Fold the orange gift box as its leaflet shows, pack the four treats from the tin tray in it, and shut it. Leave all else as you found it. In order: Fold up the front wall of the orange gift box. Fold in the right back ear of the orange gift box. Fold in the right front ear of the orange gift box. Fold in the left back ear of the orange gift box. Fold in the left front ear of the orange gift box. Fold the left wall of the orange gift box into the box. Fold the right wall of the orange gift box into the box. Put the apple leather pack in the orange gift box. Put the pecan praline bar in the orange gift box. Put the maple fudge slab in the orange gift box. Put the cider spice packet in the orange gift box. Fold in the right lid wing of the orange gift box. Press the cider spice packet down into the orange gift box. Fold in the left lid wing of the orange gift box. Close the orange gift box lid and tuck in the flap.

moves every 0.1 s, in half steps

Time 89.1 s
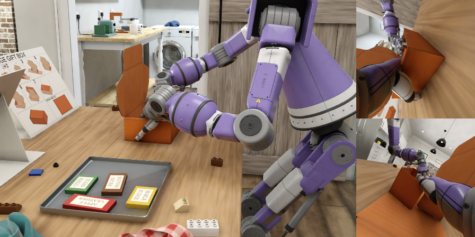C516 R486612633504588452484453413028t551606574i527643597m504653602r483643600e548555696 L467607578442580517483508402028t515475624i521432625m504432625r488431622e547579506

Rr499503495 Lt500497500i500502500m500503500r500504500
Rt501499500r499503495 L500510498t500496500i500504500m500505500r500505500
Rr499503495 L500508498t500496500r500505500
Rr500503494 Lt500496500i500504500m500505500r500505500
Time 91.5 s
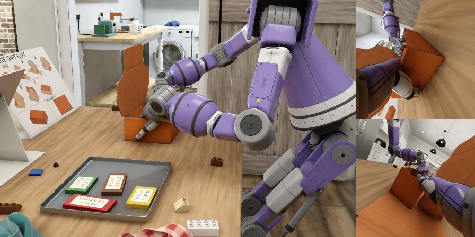C516 R486612633505587451484453413027t549606574i527643597m504653602r482646597e548555696 L467607578442580517483508402004t513466624i520447625m504445625r488443621e547579506

Rt502499500 Lt503486496i500507497
Lt503487496
Rt503499500r499500500
Rt503499500 Li500506498
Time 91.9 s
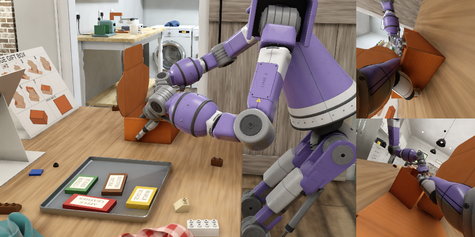C516 R486612633505587451484453413028t548606574i527643597m504653602r482645597e548555696 L467607578442580517483508402005t513466624i521447625m504445625r488443621e547579506

R504506496
R504488496502500500500r500500499 Lt503488497
R504462498508502499500e508468527
R502438500514504499500r501499500
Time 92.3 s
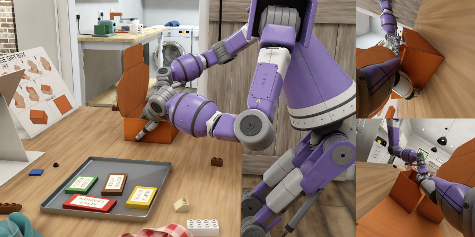C516 R487606633505589455483457411028t551605574i527643597m504653602r482645597e549552698 L467608578442580517483509402005t513466624i521447625m504445625r488443621e547579506

R502442504520506498500t504499500
R504462504524506496500r500500501
R504474502524506496500
R502474502524506496500
